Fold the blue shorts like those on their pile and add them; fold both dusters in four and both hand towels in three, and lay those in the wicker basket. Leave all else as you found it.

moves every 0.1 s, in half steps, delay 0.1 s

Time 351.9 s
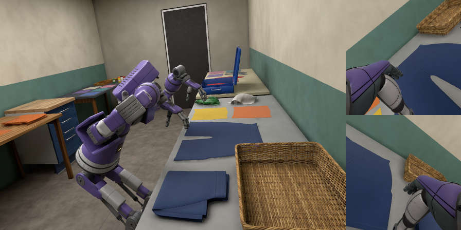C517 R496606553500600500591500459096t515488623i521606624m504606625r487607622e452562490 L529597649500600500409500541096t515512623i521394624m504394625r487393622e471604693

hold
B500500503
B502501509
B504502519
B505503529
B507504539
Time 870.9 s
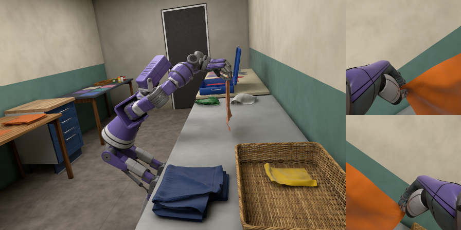C517 R573561597549586490585450484000t514549621i521555625m504555625r487552621e474569568 L585561656549587489415550517000t516455621i521442625m504445623r487447622e518568728

hold
hold
hold
hold
hold
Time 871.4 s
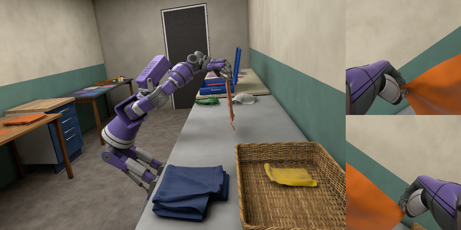C517 R573561597549586490585450484000t514549621i521555625m504555625r487552621e474569568 L585561656549587489415550517000t516455621i521442625m504445623r487447622e518568728

hold
hold
hold
hold
hold
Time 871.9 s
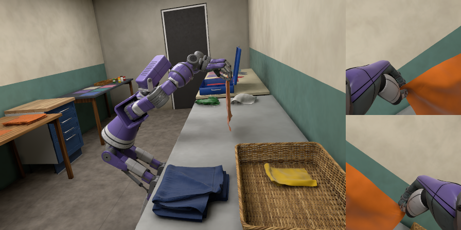C517 R573561597549586490585450484000t514549621i521555625m504555625r487552621e474569568 L585561656549587489415550517000t516455621i521442625m504445623r487447622e518568728

hold
hold
hold
hold
hold
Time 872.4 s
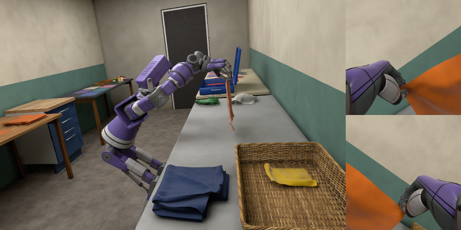C517 R573561597549586490585450484000t514549621i521555625m504555625r487552621e474569568 L585561656549587489415550517000t516455621i521442625m504445623r487447622e518568728

hold
hold
hold
hold
hold
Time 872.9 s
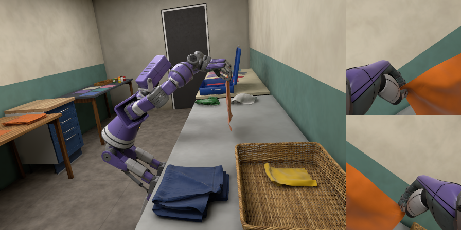C517 R573561597549586490585450484000t514549621i521555625m504555625r487552621e474569568 L585561656549587489415550517000t516455621i521442625m504445623r487447622e518568728

hold
hold
R503502499 L504502500
R508506497 L509504500
R515510496501500503500 L515510496501500503500
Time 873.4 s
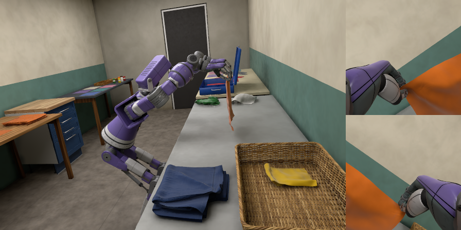C517 R573561597549586490585450484000t514549621i521555625m504555625r487552621e475569568 L586561656549587489415550517000t516455621i521442625m504445623r487447622e518568728

R522514495 L521516497
R526520492501500503500 L526520496501500503500
R526526492500502504500 L527524495501500503500
R523528493500502504500 L522526495501500503500
R518528495501500503500 L517528497501500503500
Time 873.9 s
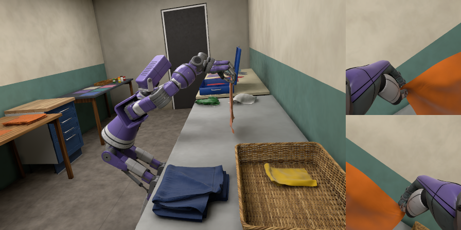C517 R579565596547588491586452483000t514549621i521555625m504555625r487552621e477571570 L591565655547588490414548518000t516455621i521442625m504445623r487447622e519570726

R510528498501500503500 L509528500500500504500
R501528498500500504500 L504530500502500505500
R493530501502500505500 L495530502
R486532502502500505500 L488532503502498505500
R480534504501500507500 L480532504501498507500
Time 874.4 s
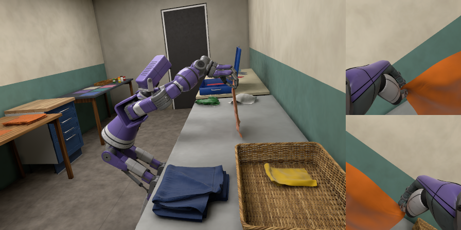C517 R580573595544590491588456482000t514549621i521555625m504555625r487552621e478573570 L593573655544590491412544518000t516455621i521442625m504445623r487447622e521574726

R478532505501500507500 L476530504e500506520
R478530505 L478530505500500504500
R478528505500500504500 L478528505502500505500
R478526505500500504500 L476528504502502505500
R476524504502500505500 L478526505500500504500
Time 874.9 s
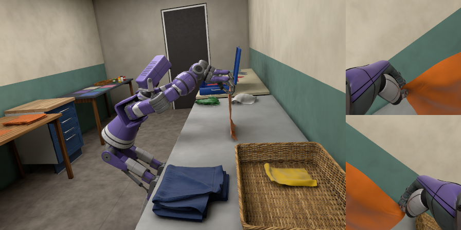C517 R575581597539592492590460482000t514549621i521555625m504555625r487552621e475577566 L587581656539592492410540518000t516455621i521442625m504445623r487447622e521576730

R473524505502500505500 L475524506500500504500
R473524505502500505500 L473524505502500505500
R473524505500500504500 L473524505502500505500
R473524505500500504500 L473524505500500504500
R473524505500500504500 L473524507500500504500
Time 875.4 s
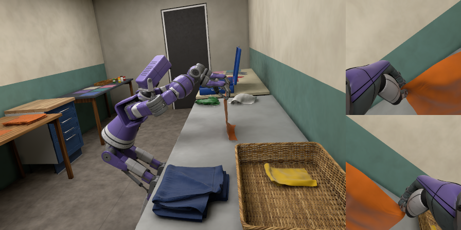C517 R568588598536593493591464481000t514549621i521555625m504555625r487552621e472579562 L580588657536593493409537519000t516455621i521442625m504445623r487447622e521579734

R473522507502500505500 L473522507502500505500
R471522506 L471522506502500505500
R471522506500500504500 L472522505500500504500e497504516
R472522505500500504500 L473524505500500504500e497504516
R473522507502500505500 L473522507502500505500
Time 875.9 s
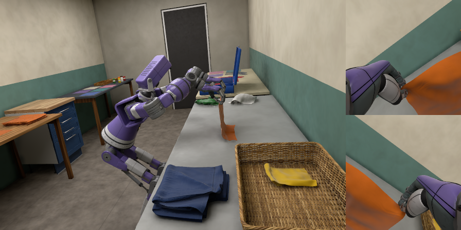C517 R559594600532595493593467481000t514549621i521555625m504555625r487552621e467582558 L572594659532594493407533519000t516455621i521442625m504445623r487447622e521582739

R473522505502500505500 L471522506502500505500
R472522505500500504500 L472522505500500504500
R471522506500500504500 L472522505500500504500
R473522507502500505500 L473522505502500505500
R473522507502500505500 L473522507502500505500
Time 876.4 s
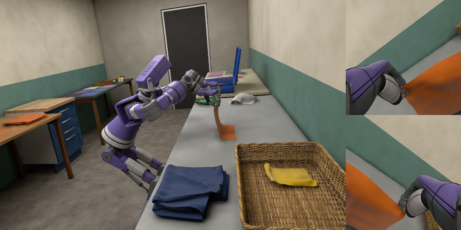C517 R553600601529596494594471481000t514549621i521555625m504555625r487552621e464583556 L565600661529596494406530519000t516455621i521442625m504445623r487447622e520583741

R472522505500500504500 L471522506502500505500
R472520505500500504500 L471520506500500504500
R471520506502500505500 L471520506500500504500
R471520506502500505500e485498493 L471522506502500505500e499504511
R471520506499500506500 L471522506502500505500e498500505
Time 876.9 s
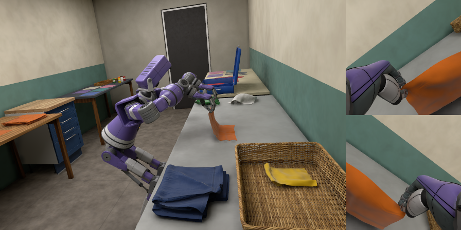C517 R545606602525597495595475480000t514549621i521555625m504555625r487552621e461585554 L557606662525597495405526519000t516455621i521442625m504445623r487447622e520586743

R471520506500500504500 L471520506502500505500e498504508
R471520506500500504500 L471520506500500504500e498504504
R471522506502500505500 L471520506500500504500
R471518506502500505500 L471518506502500505500
R469518506502500505500 L471520506502500505500
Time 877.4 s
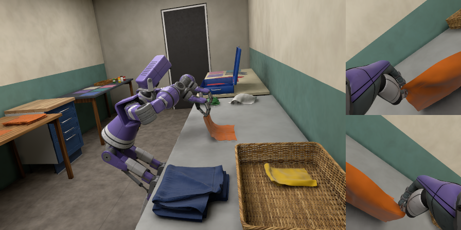C517 R537611604521598496596479480000t514549621i521555625m504555625r487552621e457586552 L549611664521598495404522519000t516455621i521442625m504445623r487447622e519587745

R471520506501500507500 L471520506502500505500
R471520506 L471518506501500507500
R471520506500500504500 L471518506501500507500
R469518506501500507500 L469518506502500505500
R471516506501500507500 L471518506502500505500
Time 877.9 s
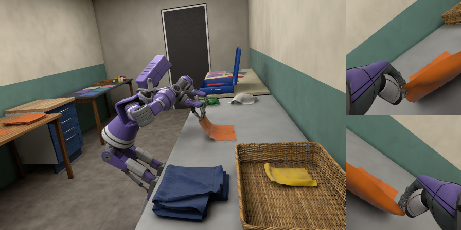C517 R529616606517599497597483480000t514549621i521555625m504555625r487552621e454587551 L541616666516599497403516520000t516455621i521442625m504445623r487447622e519589746

R471516506502500505500 L471518506502500505500
R471516506502500505500 L471516506502500505500
R475514506500500504500 L473514505500500504500
R480510504500500504500 L480510504500500504500e498496504
R486508502 L488508503e497488501
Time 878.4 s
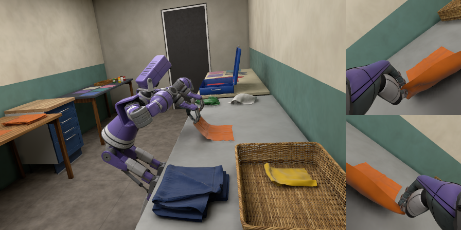C517 R521620607512599498597488480000t514549621i521555625m504555625r487552621e451589550 L533621667512599498403512520000t516455621i521442625m504445623r487447622e520591746

R490506502 L493504501e498486505
L496502500
hold
hold
hold
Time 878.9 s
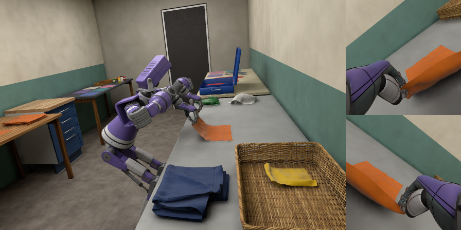C517 R519622608510599498597490480000t514549621i521555625m504555625r487552621e450589550 L531622668511599498403511520000t516455621i521442625m504445623r487447622e519588746

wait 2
R504498500 L503500499
R508498497 L507498499
R515496496501500503500 L514496498501500503500
R520496496 L520496496
R527496493501500503500 L525496494500500504500
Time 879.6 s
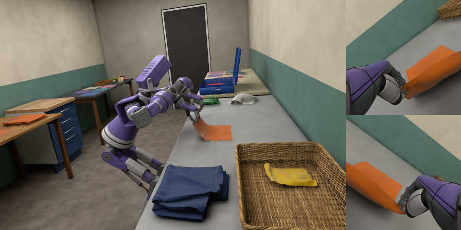C517 R522621607509600498598491480000t514549621i521555625m504555625r487552621e452589550 L534621667509600499402509520000t516455621i521442625m504445623r487447622e519588746

R532496493 L530496492
R536496492501500503500e518492508 L535494492501500503500
R537496491500498504500 L535496492501500503500
R539498492 L535498492500500504500
R536502492501500503500 L534500493
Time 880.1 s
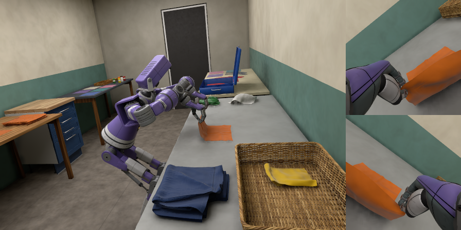C517 R530620605506600499598494481000t514549621i521555624m504556625r487552621e456587552 L541620665506600499402506520000t516455621i521442625m504445623r487447622e520588745

R538502493500500504500 L536500492500500504500
R537502491500500504500 L536504492500500504500
R537506491502500505500 L536506492500500504500
R537508491 L536508492500500504500
R538510493500500504500 L535512492500500504500
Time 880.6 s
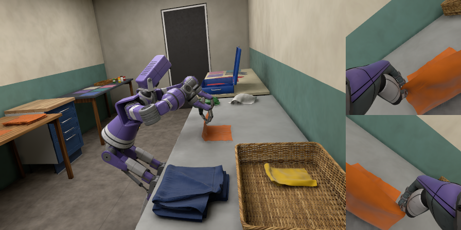C517 R540621603502600500598498481000t514549621i521555624m504556625r487552621e462588554 L551621663502600500402502520000t516455621i521442625m504445623r487447622e521590743

R538512493500500504500 L535514492500500504500e504500486
R536514492502500505500 L536514492500500504500
R535516492502500505500e519498511 L534514493502500505500
R534516493 L532516493
R534516493501500503500 L532518493501500503500
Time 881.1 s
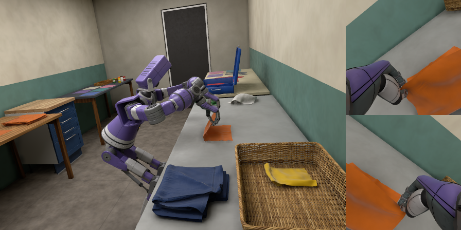C517 R549625601497600501598503481000t514549621i521555625m504556625r487552621e468588558 L560625661496600501402496520000t516455621i521442625m504445623r487447622e522591739

R532520493 L531520494500500504500
R532520493501500503500 L528520495
R531524494500500504500 L527524495501500503500
R529526494 L527526495501500503500
R527528493499500502500 L527528495
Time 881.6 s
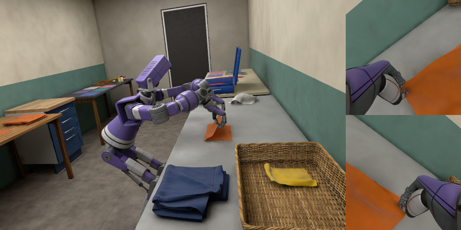C517 R558630600493600501598507481000t514549621i521555625m504556625r487552621e474590561 L567630660493600502402493520000t516455621i521442625m504445623r487447622e523594736

R527528495501500503500 L525528494499500502500
R524530496 L522530495501500503500
R521530497501500503500 L520530496501500503500
R518532495 L517530497
R517530497 L515530496499500502500
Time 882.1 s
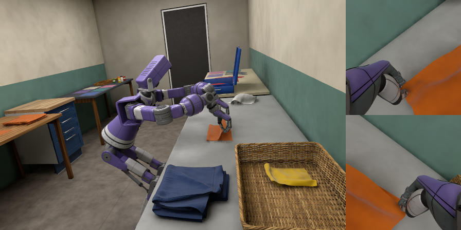C517 R564638598491600502598510481000t514549621i521555625m504556625r487552621e478593564 L573638659491600502403490520000t516455621i521442625m504445623r487447622e524597732

R514528498500500500500 L512528497
R510524498 L509524500
R505516498 L505518498e501500498
R503510499500500500500 L503510499e502496496
hold
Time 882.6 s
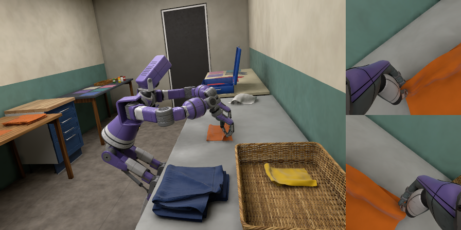C517 R567644598490600502598510481000t514549621i521555625m504556625r487552621e480596566 L576644658490599502403490520000t516455621i521442625m504445623r487447622e524600731

hold
hold
hold
hold
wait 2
R503504499 L502504501
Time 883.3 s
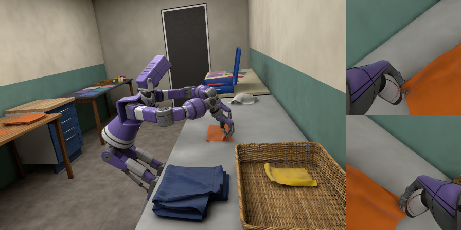C517 R567644598490600502598510481000t514549621i521555625m504556625r487552621e480596566 L576644658490599502403490520000t516455621i521442625m504445623r487447622e524600731

R505508498499502502500 L504506500502500501500
R505510498 L504508500
R503508497 L505508498
R503508497 L504510500
R505508498 L504508500t501491497
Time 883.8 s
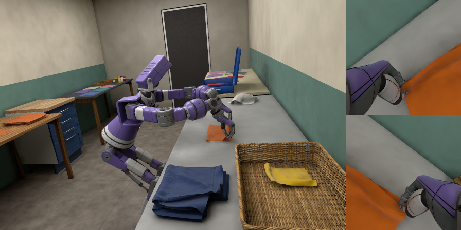C517 R568646597489599502597511480000t514549621i521555625m504556625r487552621e481597567 L577646658489599502403489520000t516455621i521442625m504445623r487447622e524601730

Rt502504499i499493498m501497499r500501500 L504504500t501493498i499509498m500501500
R504502500t501494502i499499500m500501500r500505500 Lt501494498i500508498
R505500498t501486503i500504500m500504500r500508500 L503500499t500498499i500506498m500500501r500499500
R505500498t500486503i500503500m500503500r500505500 L505500498t500505501i500501499m500497501r500495500
R504500500t501485502i500507500m500506500r500506500 L507500499t499512502i500496500m500493501r500492500
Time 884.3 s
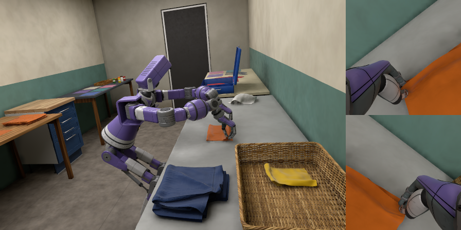C517 R569647597489599502597511480001t515541623i521557625m504558625r487558621e482598568 L578647658490599503403489520000t516456622i521443625m504445624r487446622e524601729

R504500500t500494501i500504501m500503501r500503500 Lt499511503i500497500m500495501r500494500
R504500500t500494500i500506500m500505500r500506500 L504500500t499512502i500492501m500493501r500492500
R505500498t500498500i500503500r500503500 L505500498t500505501i500497500m500497500r500496500
R507500499t500495500i500505500m500505500r500506500 L505500498t500506500i500494500m500494500r500494500
Rt500498500i500502500m500502500r500503500 L504500500t500501500i500499500m500499500r500499500
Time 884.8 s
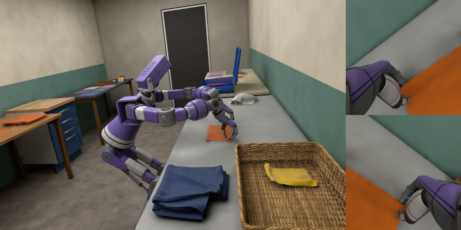C517 R570647597489599502597511480019t515530624i521564625m504564625r487564621e483598568 L579647658490599503403489520018t515470624i521437625m504437625r487436622e524601728

R504500500t500495500i500505500m500505500r500506500 L504500500t500506500i500494500m500494500r500494500
R505500498t500498500i500502500m500502500r500502500 L505500498t500502500i500498500m500498500r500498500
R505500498t500494500i500506500m500506500r500505500 Lt500507500i500494500m500493500r500494500
R505500498t500497500i500502500m500502500r500502500 L505500498t500502500i500498500m500498500r500499500
R507500499t500496500i500504500m500504500r500504500 L507500499t500505500i500496500m500496500r500496500
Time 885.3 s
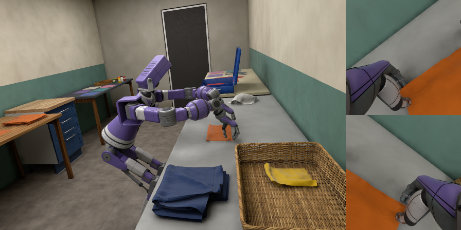C517 R572647596489599502597511480033t515523624i521571625m504571625r487571621e484598569 L581647657490599503403489520032t515477624i521430625m504429625r487429622e524601727

R510500498 L512500497t500502500r500498500
R517500497499500497500t500496500i500503500m500504500r500503500 L521500497499498497500t500504500i500496500m500496500r500496500
R524498496500500496500t500497500m500502500 L529498494498500495500t500502500i500498500m500498500r500498500
R527496495499500493500t500495500i500504500m500504500r500504500 L532496493499500493500t500505500i500496500m500496500r500495500
R522492495498500490500t500498500i500502500m500502500r500502500 L529492494498500490500t501502500i500498500m500498500r500498500
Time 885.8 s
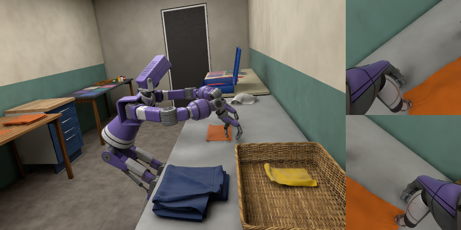C517 R576647596491600502598509480040t515519624i521574625m504574625r487575621e486598571 L586647656492600502402492520039t514480624i521426625m504426625r487426622e525602725

R512478497499500488500t500495500i500506500m500505500r500506500 L521476497497500488500t501506500i500494500m500494500r500494500
R505460498497500488500t500498500i500502500m500502500r500502500 L512460497497500488500t500502500i500498500m500498500r500498500
R500450500497500488500t500494500i500506500m500506500r500506500 L504452500499500488500t500506500i500494500m500494500r500494500
R497452501498500490500t500498500i500502500m500502500r500502500 L500454500500500491500t500502500i500498500m500499500r500498500e498474510
R493458501t500495500i500505500m500505500r500505500 L495458502t500505500i500495500m500495500r500495500
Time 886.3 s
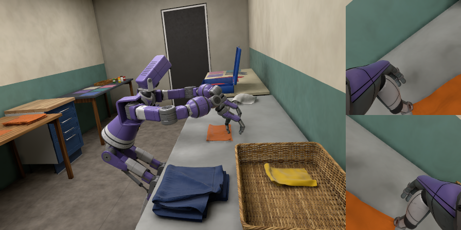C517 R579638595502600499598498480052t515514624i521580625m504580625r487581621e485596571 L590639655502600500402502520051t515486624i521420625m504420625r487419622e525599724

R489460504500500500500t501498500i500502500m500501500r500501500 L490458502498500499500t500502500i500498500m500499500r500499500
R481464507t501496500i500504500m500504500r501504500 L484464501t500505500i500496500m500496500r500496500
R474464508i500502500m500502500r501502500 L479464502t500502500i500498500m500498500r500498500
R467466509t500496500i500503500m500504500r500504500 L472466503501500503500t500504500i500496500m500496500r500496500
R462468511t500498500m500502500r500502500 L469468506t500502500i500498500r500498500
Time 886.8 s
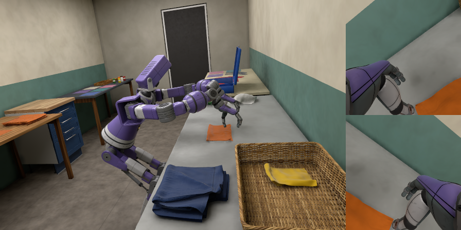C517 R574628596503600499598497480060t515509624i521585625m504585625r488585621e482591568 L586628656503600499402503520060t515491624i521415625m504416625r487415622e524594726

R456470515501500503500t500497500i500503500m500503500r500503500 L465470508t500504500i500497500m500497500r500497500
R453472516 L461474508
R458480514t500497500i500503500m500503500r500502500 L463480505i500498500m500498500r500497500
R465484510r500502500 L467484505t500502500i500498500m500498500e497486516
R475490506e488486492 L477490503
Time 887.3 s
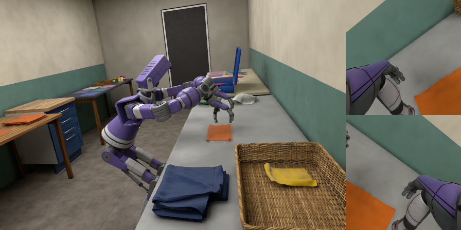C517 R563622600502600499598498480068t515506624i521588625m504589625r488589621e477588564 L577622657502600500402502520068t515495624i521412625m504412625r487411622e524591731

R482494505e493486497 L486494502
hold
R497502501
L500502500
hold
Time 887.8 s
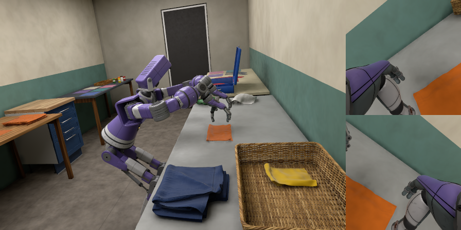C517 R560620601501600500598499480069t515505624i521589625m504589625r488590621e474586562 L574621658502600500402502520070t515496625i522411625m503411625r487410622e523589732

hold
R498500499 L497500501 B501500500
R494500499 L496500500 B503500500
R490500502 L493500501 B505500500
R488500503 L488500501 B506500500
R485500504 L483500503 B508500500
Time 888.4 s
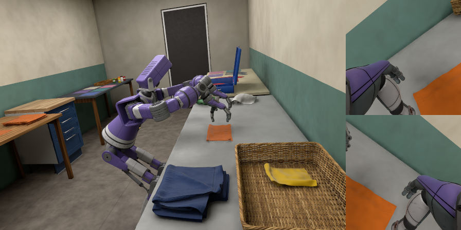C517 R560620601501600500598499480069t515505624i521589625m504589625r488590621e475586562 L574620658502600500402502520070t515496625i522411625m503411625r487410622e524589733

R481500502 L480500504 B510501500
R480500504 L480500504 B511501500
R478500505 L478502505 B512501500
R473500505 L473500505 B513500500
R470500504 L469500506 B515500500
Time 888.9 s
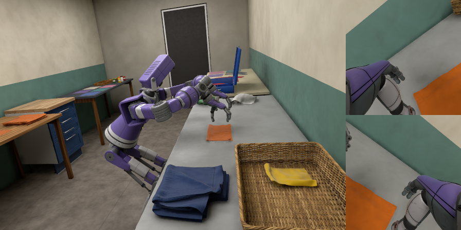C517 R560620601502600500598498480069t515505624i521589625m504589625r488590621e477587559 L574621658502600500402502520070t515496625i521411625m503411625r487410622e529589734

R470500504 L470500504 B516500500
R469500506 L469500506 B516501500
R469500506 L469500506 B516501500
R466500507 L466500507 B517501500
R467500505 L469500506 B517500500
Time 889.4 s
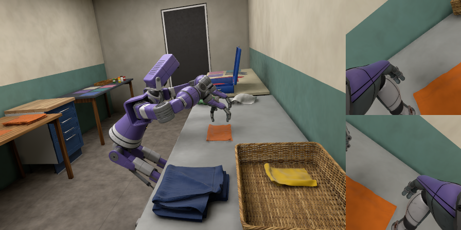C517 R560620601502600500598498480069t515505624i521589625m504589625r488590621e480587554 L574620658502600500402502520070t515496625i521411625m504411625r487410622e536589736

R469500506 L469502506 B517500500
R469500506 L467500505 B516501500
R471500506 L469500506 B515501500
R471500506 L471500506e497490507 B515501500
R473500505 L473500505e497490507 B514500500
